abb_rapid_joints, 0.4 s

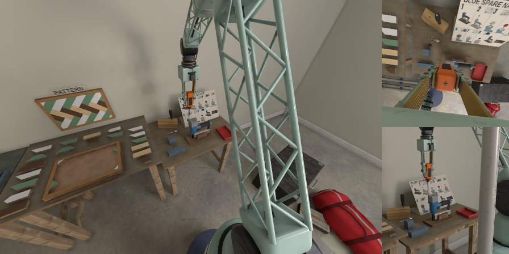R joints 4 35 89 0 55 -13, 852 -56 396, 0 0 -100, 15 -99 0, 41. Torso joints 150. Base. Head -18 41. Camera 60 184 867, 72 -23 -66, -30 -95 0
MoveAbsJ [3.9,35.1,89.4,0.2,55.4,-12.7], vmax, fine, tool0;
g_MoveTo 41.1;
Set_torso [149.8];
Set_base [0.0,0.0,0.0];
Set_head [-17.7,41.2];

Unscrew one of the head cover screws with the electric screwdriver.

MoveAbsJ [4.0,35.3,89.9,0.3,54.7,-12.8], vmax, fine, tool0;
g_MoveTo 31.7;
Set_base [0.0,0.1,0.0];
Set_head [-17.8,41.2];
